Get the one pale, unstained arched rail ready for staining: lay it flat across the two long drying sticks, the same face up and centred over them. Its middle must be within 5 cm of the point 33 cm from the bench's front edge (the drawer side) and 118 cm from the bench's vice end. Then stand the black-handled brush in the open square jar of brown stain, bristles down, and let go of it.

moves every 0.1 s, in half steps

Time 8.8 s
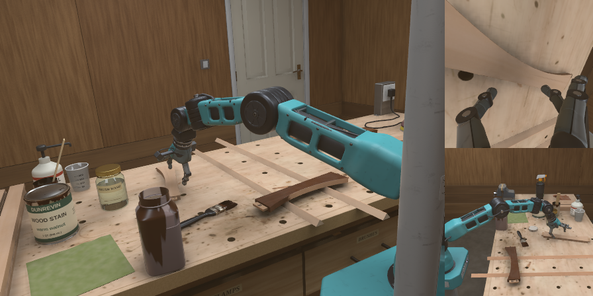C517 R452600527472589536446455571069t500457622i519582612m500541623r481582612

R497494503481564531500
R495496503483564531500
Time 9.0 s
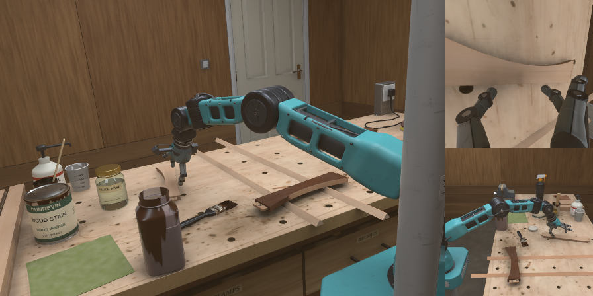C517 R452600527471588536470455584069t500457622i519582612m500541623r481582612

R496494501483564531500
R494494501481562531500
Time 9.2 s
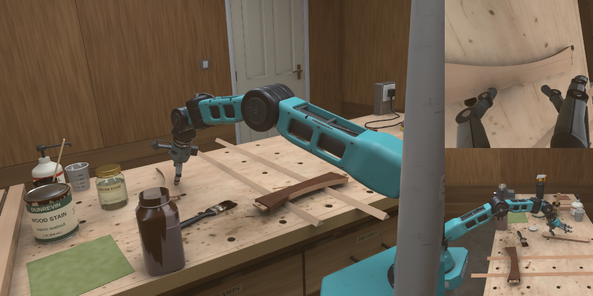C517 R451599527469587538497459591069t500457622i519582612m500541623r481582612

R495494503481562531500
R495496503481562529500
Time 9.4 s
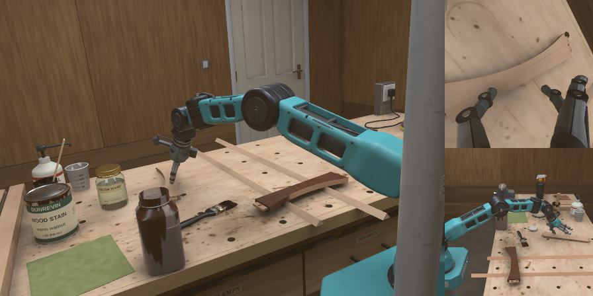C517 R450599527469587539522467592069t500457622i519582612m500541623r481582612

R496494501481564531500
R496496501483562531500
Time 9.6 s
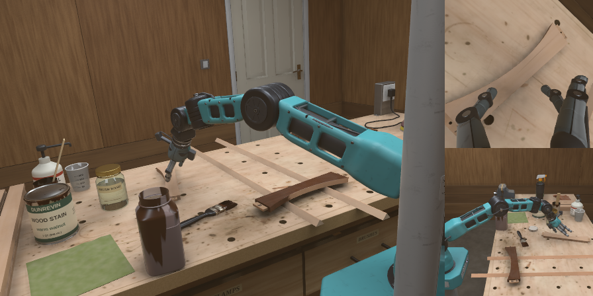C517 R450598528468586541547477585069t500457622i519582612m500541623r481582612

R496496501484556527500
R496498501487548522500
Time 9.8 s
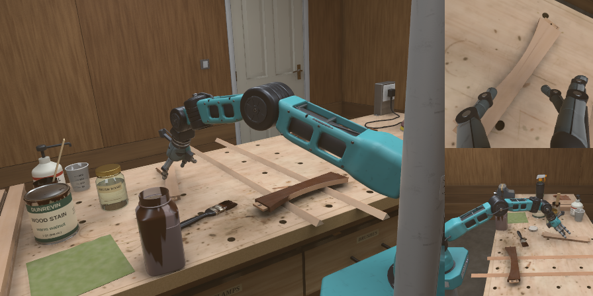C517 R450598528469585542565487575069t500457622i519582612m500541623r481582612

R498498502491534514500
R498498500494520509500
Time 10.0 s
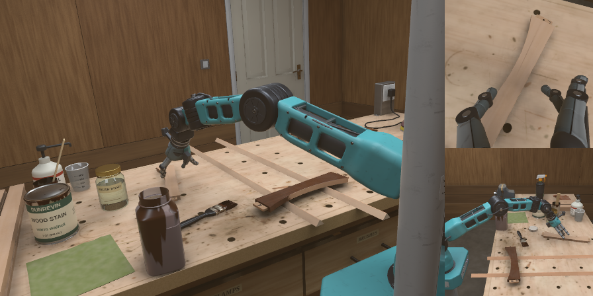C517 R449597528469585543574493567069t500457622i519582612m500541623r481582612

hold
R498500500500502502500
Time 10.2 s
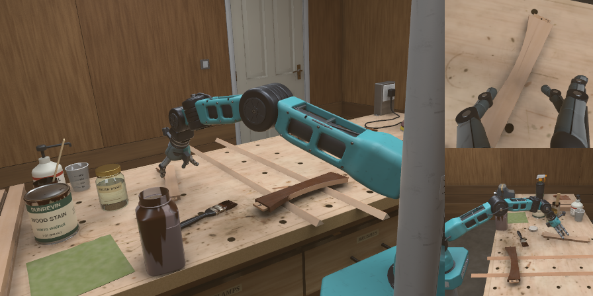C517 R449597528469585543575494565069t500457622i519582612m500541623r481582612

hold
hold
R498510502
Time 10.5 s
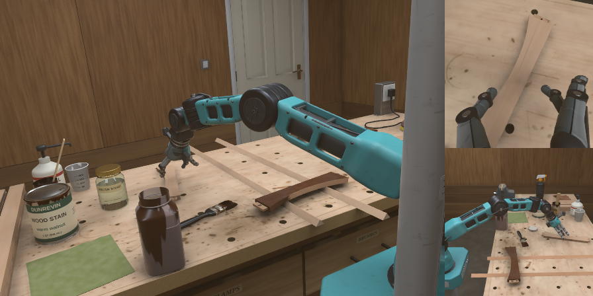C517 R449597528469585543575494565069t500457622i519582612m500541623r481582612

R495522505
R488534510
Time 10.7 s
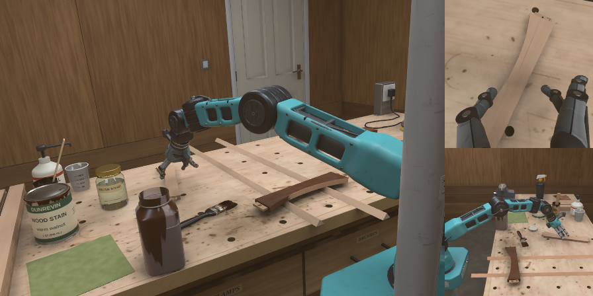C517 R449600528469585543575494565069t500457622i519582612m500541623r481582612

R485542511
R488540510
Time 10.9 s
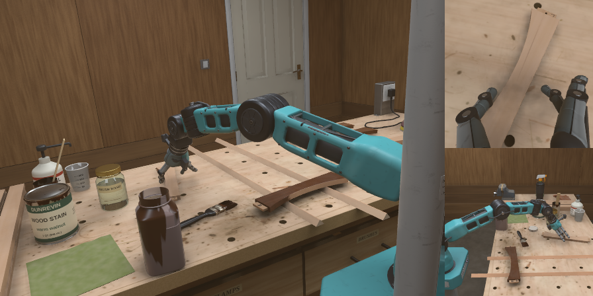C517 R447604530469585543575494565069t500457622i519582612m500541623r481582612

R492530509
R495520505
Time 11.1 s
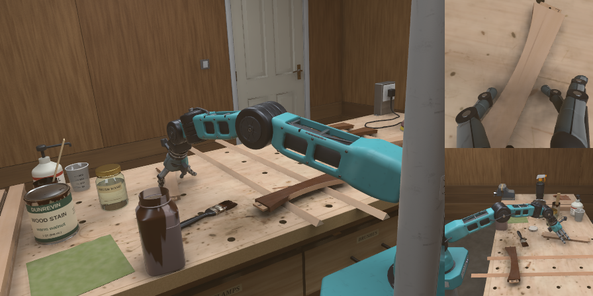C517 R446608531469585543575494565069t500457622i519582612m500541623r481582612

R498510502
hold
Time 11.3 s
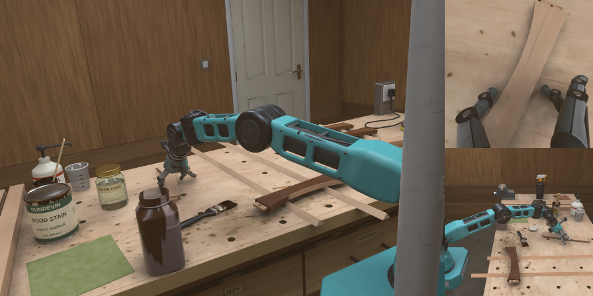C517 R446609531469585543575494565069t500458622i519582612m500541623r481582612

Rt500499500
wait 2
R500502500t500501500m500497500
Rt500503500m500495500
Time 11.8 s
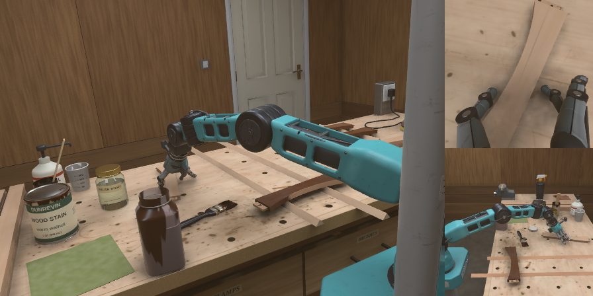C517 R446609531469585543575494566068t500458622i519582612m500540623r481582612

Rt500504500
Rm500495500
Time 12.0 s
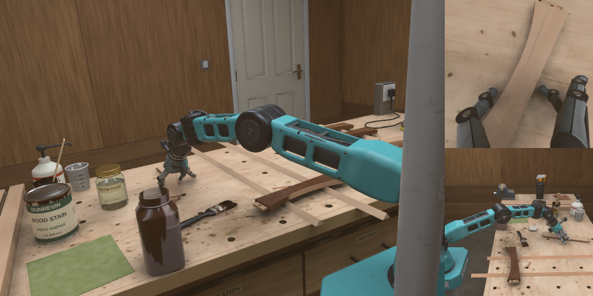C517 R445609531469585543575495566064t500459622i519582612m500537623r481582612

Rm500495500
Rm500495500
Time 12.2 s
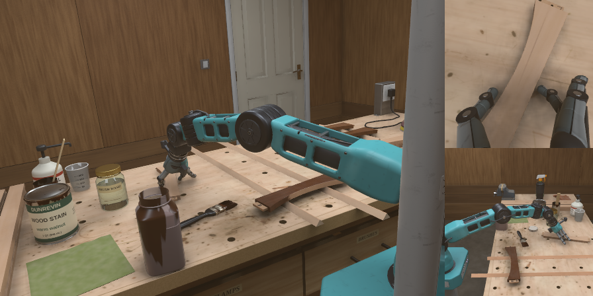C517 R445609531469585543575495566061t500459622i519582612m500535623r481582612

Rt500503500m500495500
Rt500504500m500495500
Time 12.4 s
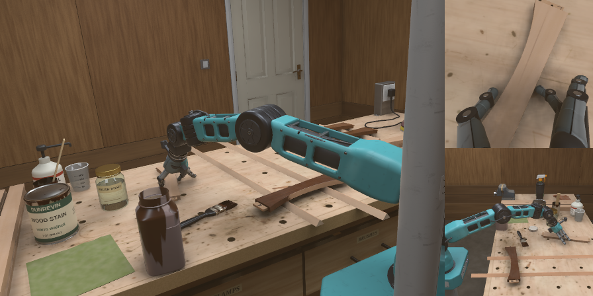C517 R445609531469585543575495566058t500459622i519582612m500532623r481582612

Rm500495500
Rt500504500m500495500
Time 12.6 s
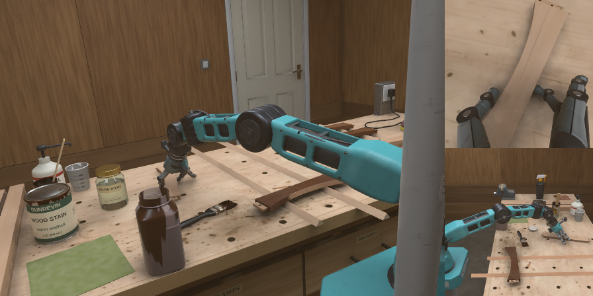C517 R446609531469585543575495565054t500460622i519582612m500530623r481582612

Rt500504500m500495500
Rm500500499
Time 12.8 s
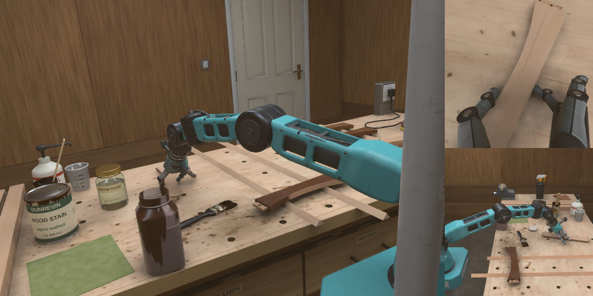C517 R446609531469585543575495566052t500462622i519582612m500529623r481582612

R500502500t500505500m500501500
hold
Rt500505500
Rt500505500
Rt500505500
Rt500501500m500498500
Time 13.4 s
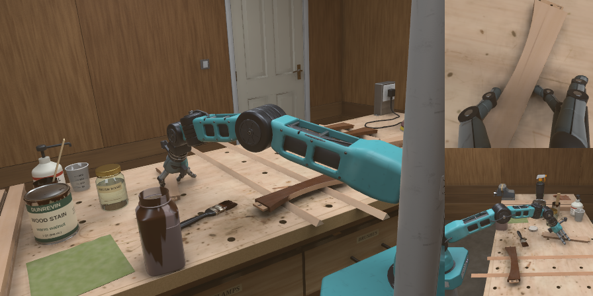C517 R445609531469585543575495566050t500465622i519582612m500530623r481582612

Rt500512498i500503498m500481495r500503498
Rt500524494i500501500m500465486r500501500
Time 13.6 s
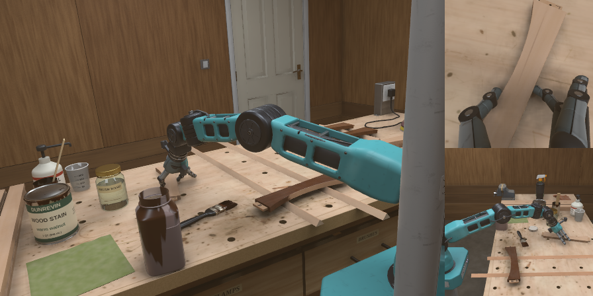C517 R446609531469585543575495565045t500466621i519583611m500525623r481583611

Rt500532490i500497502m500458478r500497502
Ri500494505m500464481r500494505
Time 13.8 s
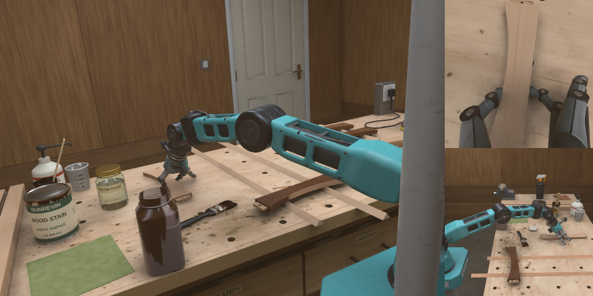C517 R446609531469585543575494565035t500470621i519580614m500520621r481580614

Rt500532488i500494504m500464480r500494504
Ri500497502r500497502
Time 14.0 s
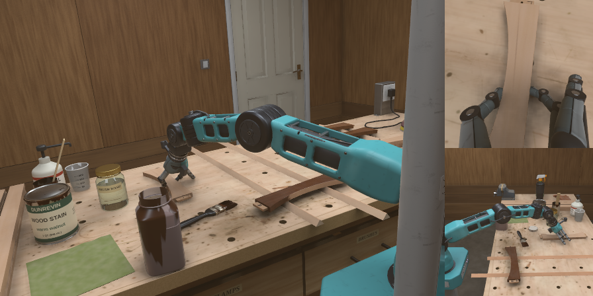C517 R446609531469585543575494565035t500471621i519576616m500520621r481576616

Rt500531489i500498501m500463480r500498501
Ri500496503r500496503
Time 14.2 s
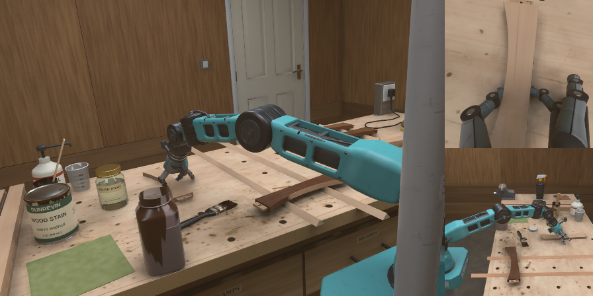C517 R446609531469585543575494565035t500471621i519575617m500521622r481575617

hold
R502498500i500496502m500461478r500496502
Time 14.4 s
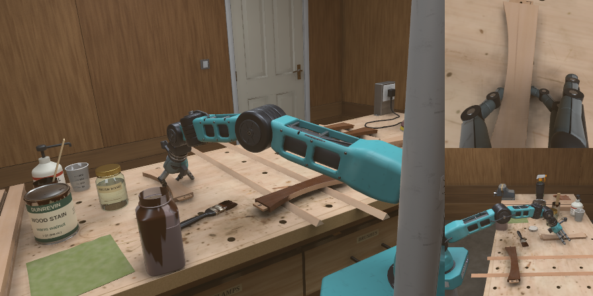C517 R446609531469585543575494565035t500472621i519573619m500521622r481573619

R502492498t500524493i500499500m500467485r500499500
R508482493t500517496i500499500m500475491
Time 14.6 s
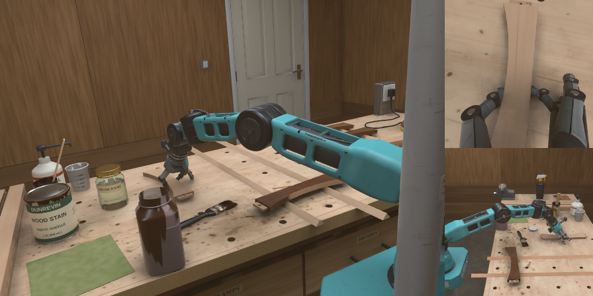C517 R446608531469585543575494565035t500472621i519571619m500522622r481572619

R517474489500506500500t500513498i500497501m500480494r500497502
R535468489500516500500t500514497i500496502m500477492r500495502
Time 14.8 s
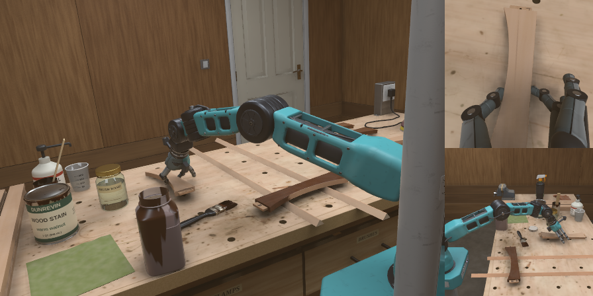C517 R449605529471585544578494563036t500472621i519570620m500522623r481571619

R554466487500528500500i500496502r500496502
R575466486500542500500t500518495i500496502m500473489r500499500
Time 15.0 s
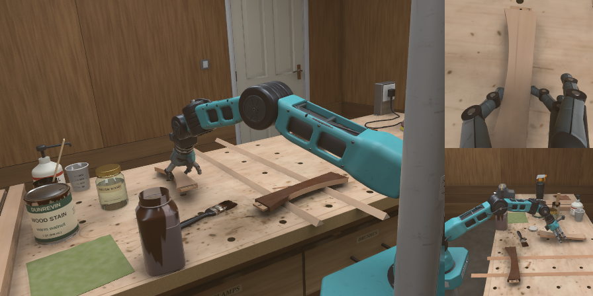C517 R456601528476585548585494553036t500471621i519568621m500522623r481568621

R591470485500554500500t500521494m500469486r500498501
R601474487498558500500t500524492m500466483
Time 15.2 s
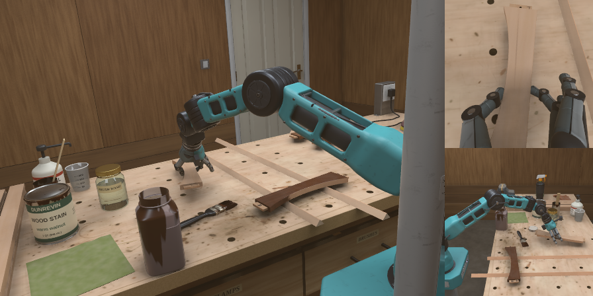C517 R466598527486584552594495534035t500472621i519566622m500522623r481568621

R603476488498560500500t500527491m500463480
R603480488500562498500t500529489m500460476
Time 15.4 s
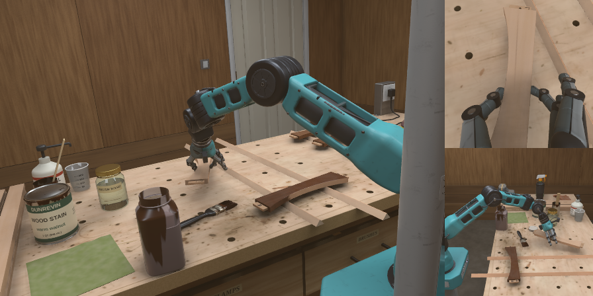C517 R478596525498585553599495512035t500472621i519566622m500522623r481566622

R603484489500564498500r500499500
R604492494498564500500
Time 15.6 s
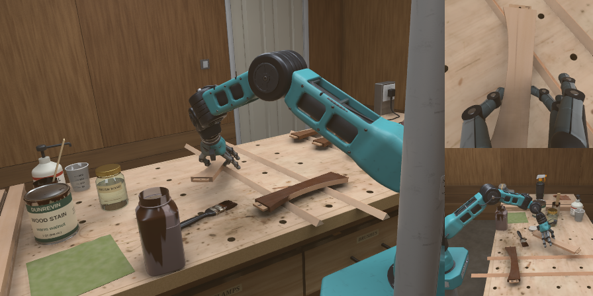C517 R490594524511585552599495488035t500472621i519566622m500522623r481566622

R603498496498566500500
R603506498500566498500
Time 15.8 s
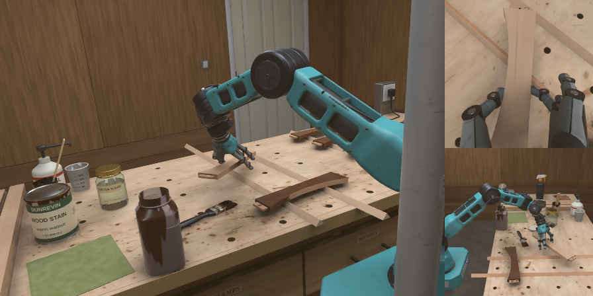C517 R501594524523585548593495464035t500472621i519566622m500522623r481565622

R604510500500568498500
R598510501498564500500
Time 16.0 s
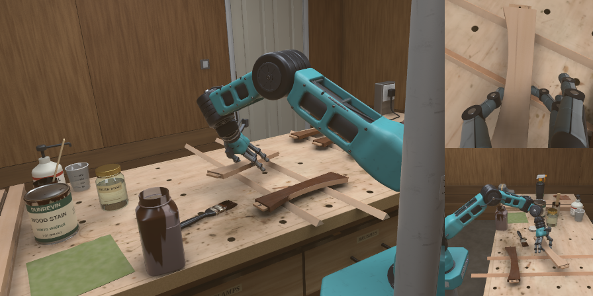C517 R513595524535585540581494442035t500472621i519566622m500522623r481565622

R586508500498556500500
R567506502500544498500
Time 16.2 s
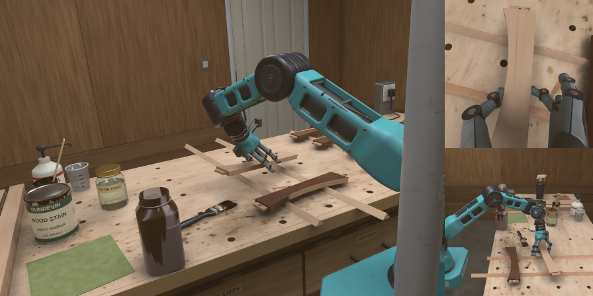C517 R522596524542585532568494427035t500472621i519566622m500522623r481565622

R545504502500528498500
R525502499500516500500
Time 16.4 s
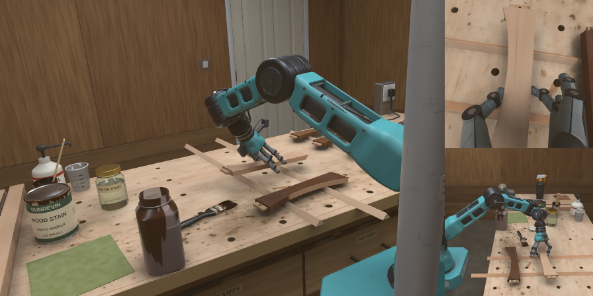C517 R526597524545585529561494421035t500472621i519566622m500522623r481565622

hold
R502500500
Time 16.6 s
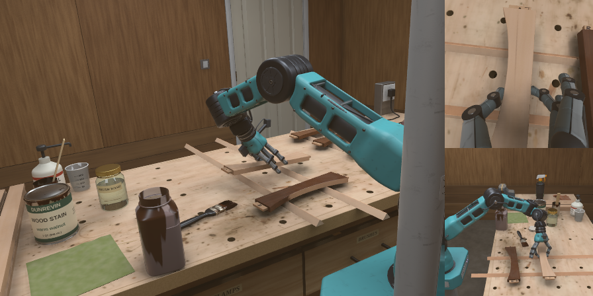C517 R526597524545585528560494420035t500472621i519566622m500522623r481565622

hold
hold
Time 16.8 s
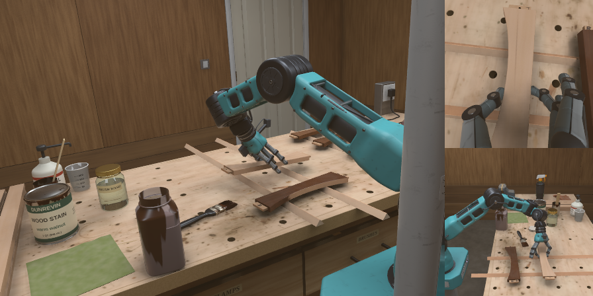C517 R526597524545585528560494420035t500472621i519566622m500522623r481565622

R498506502
R495512503500502500500
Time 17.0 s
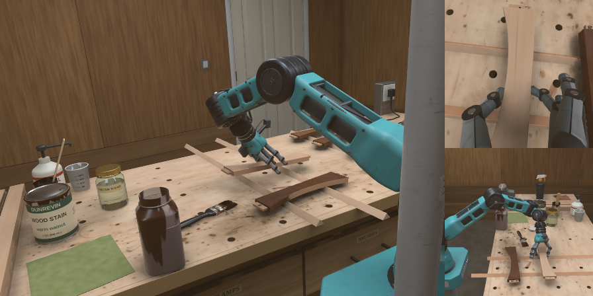C517 R526598524545585528560494420035t500472621i519566622m500522623r481565622

R493522505500504500500
R490530506500504500500
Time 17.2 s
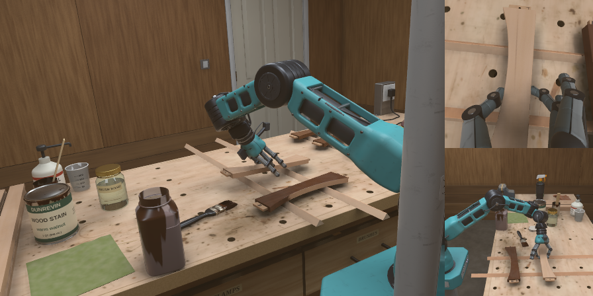C517 R525600525546585527558494419035t500472621i519566622m500522623r481565622

R492530507
R495526503500502500500
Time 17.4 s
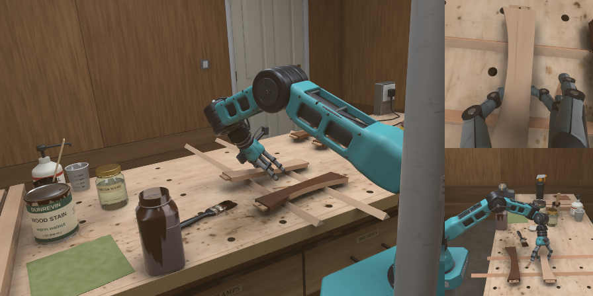C517 R524604525546585526558494419035t500472621i519566622m500522623r481565622

R498518502
R500510500
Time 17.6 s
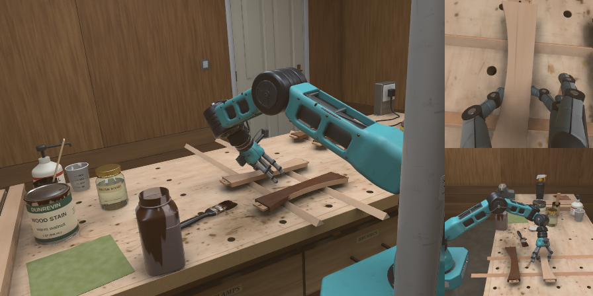C517 R524605525546585526557494418034t500472621i519566622m500522623r481565622

R500504500
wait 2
Rt500525492i500501499m500464484r500501500
Rt500510501i500506497m500480495r500506497
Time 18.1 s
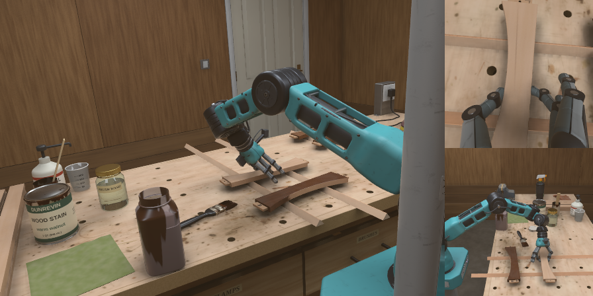C517 R524605525546585526557494418035t500472621i519566622m500522623r481566622

Rt500490506i500512493m500508505r500513492
Rt500469503i500515491m500533503r500514491
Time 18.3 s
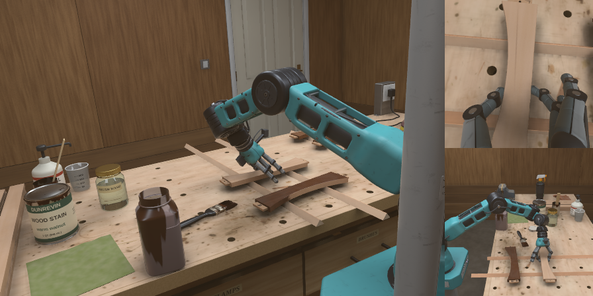C517 R524605525546585526557494418037t500471623i519571619m500523624r481570619

Rt500466499m500540499r500514491
Rt500475497i500510492r500510493
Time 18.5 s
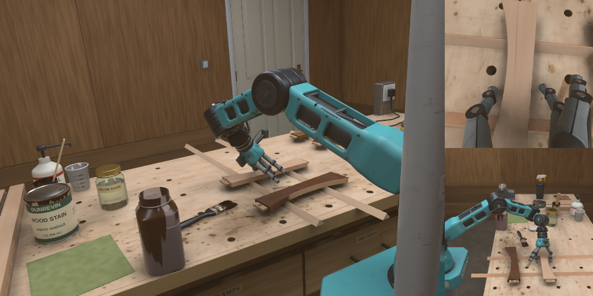C517 R524606525546585526557494418081t500451626i519579614m500547628r481580613

Rt500485496i500507494
Ri500505496r500502498
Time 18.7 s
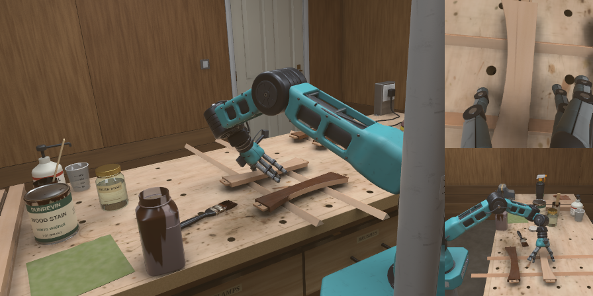C517 R524606525546585526557494418105t500441624i519584610m500561624r481584610

R500500500t500495498r500502498
R500496500t500501499m500497500
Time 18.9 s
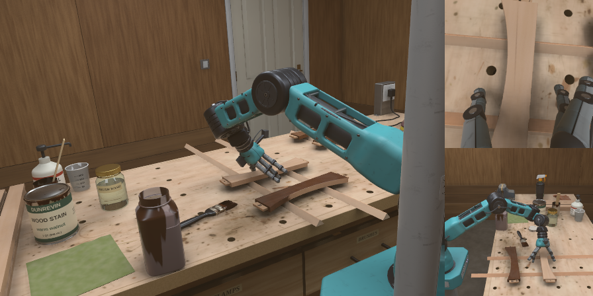C517 R524606525546585526557494418106t500438623i519587608m500562624r481584611

R500490498t500505499m500493500
R500480492498496500500t500509499m500490499
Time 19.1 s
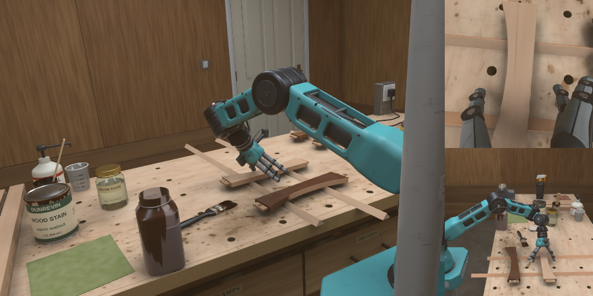C517 R524605525546585526557494418104t500440623i519587608m500559624r481584611

R496470483496488499500t500510499m500490499
R487466473494474499500t500509499m500490499
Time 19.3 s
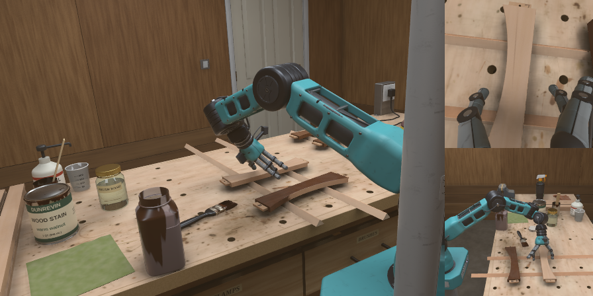C517 R524601523545585527561493421092t500446622i519586608m500552623r481584611

R479468465490460498500t500508500m500490499
R470472457486448497500t500507500m500489495
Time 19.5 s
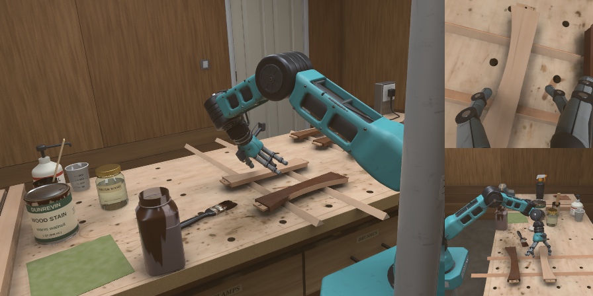C517 R522598520542586531572490431081t500450622i519586608m500546623r481584610

R465476452482438498500t500506499m500489491
R462480451482434498500t500506497m500489488
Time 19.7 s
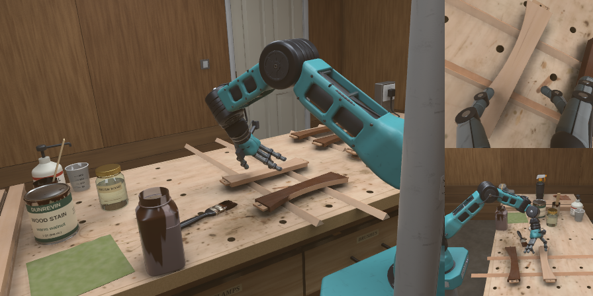C517 R518595515535587534585485450070t500454622i519586608m500538619r481584610

R462482451482434498500t500507494m500490490
R462482451482434496500t500508491m500496494
